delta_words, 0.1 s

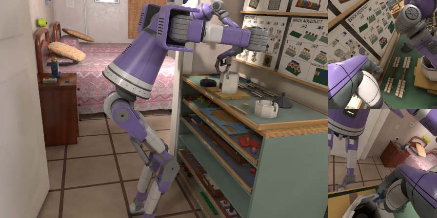R 342 303 1459, -2 100 -2, -89 -1 46, 11, tips 15 34 125, 23 59 125, 6 59 125, -10 43 55. L 407 150 1642, 0 100 0, -88 0 47, 96, tips 15 10 124, 23 -104 125, 7 -105 125, -10 -40 66. Base. Camera 1235, 2 35 94, 100 -5 0

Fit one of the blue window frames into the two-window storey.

R right 0 close 1t500499500i500501500m500501500r500500500 L right 4 down 22 away 11 tipaway 1 ccw 5 tipright 4 close 19t500486501i500512501m500512500r500499499
